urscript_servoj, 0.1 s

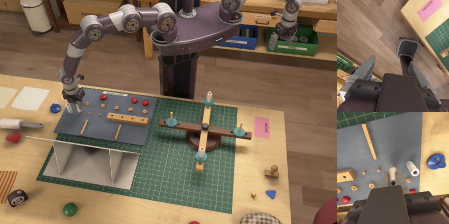R joints 93 77 3 70 0 31 -58, 35 -672 73, 0 1 -100, -57 -82 -1, 21. L joints 35 8 19 127 0 26 -35, 284 343 314, 0 0 -100, 0 -100 0, 94. Torso joints 943. Base. Camera 1168 -665 1311, -57 25 -78, 42 91 -1
servoj([1.6219, 1.3388, 0.0563, 1.2144, -0.0001, 0.5387, -1.0154]) # right
rq_move(197) # right
servoj([0.6081, 0.1384, 0.3373, 2.2199, -0.0015, 0.4468, -0.6068]) # left
rq_move(0) # left
set_torso([0.943])
set_base([0.000, 0.000, 0.0000])

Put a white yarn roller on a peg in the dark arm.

servoj([1.5693, 1.2185, 0.1011, 1.3545, 0.0003, 0.4766, -0.9634]) # right
rq_move(254) # right
set_base([0.000, 0.000, 0.0003])
